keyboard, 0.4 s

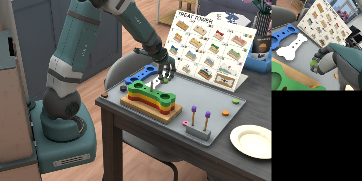R 139 721 1222, 1 100 0, 70 -1 71, 20, tips 15 28 124, 24 61 125, 6 65 125. Base. Camera 834, 1 54 84, 100 -2 0

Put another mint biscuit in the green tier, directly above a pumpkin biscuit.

> a81 r4 s16 q6 x15
